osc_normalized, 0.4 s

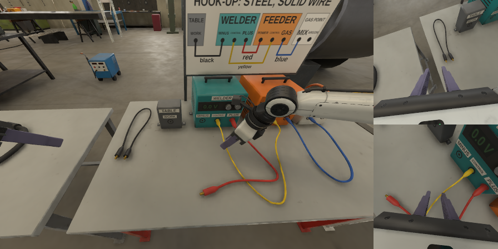R 468 -166 93, 23 25 -94, 74 -67 0, 36. L 369 392 230, 47 -7 -88, -15 -99 0, 40. Base. Head 0 45. Camera 152 0 511, 71 0 -70, 0 -100 0

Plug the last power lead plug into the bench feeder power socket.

[-0.456, 0.268, -0.053, -0.074, 0.041, 0.734, 0.44, 0.000, 0.000, 0.000, 0.000, 0.000, 0.000, 0.37, 0.000, 0.000, 0.000, 0.000, 0.000]
